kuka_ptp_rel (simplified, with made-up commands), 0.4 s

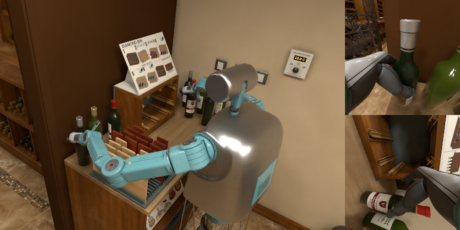R joints 55 57 -45 93 31 -63 0, 601 -456 216, 22 -58 -78, 94 33 3, 95, tips 15 -9 124, 21 99 126, 4 102 126. L joints 62 41 -60 67 40 -36 89, 708 309 163, 45 -52 -73, -76 -65 0, 69, tips 16 -4 125, 21 -88 125, 3 -88 126. Torso joints 360. Base. Camera -341 880 1053, 53 -67 -52, -74 -67 10

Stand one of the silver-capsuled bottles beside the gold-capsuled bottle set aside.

R: PTP_REL {A1 0.07, A2 -0.12, A3 -0.03, A4 -0.17, A5 -0.01, A6 0.01, A7 -0.08}
R: GRIP(94.9)
L: PTP_REL {A1 0.09, A2 -0.03, A3 -0.01, A4 -0.11, A5 0.15, A6 -0.03, A7 -0.15}
L: GRIP(74.8)
L: SET_thumb({thumb_x 0.0, thumb_y 6.8, thumb_z -0.3})
L: SET_index({index_x 0.0, index_y -6.6, index_z 0.0})
L: SET_middle({middle_x -0.2, middle_y -5.1, middle_z 0.0})
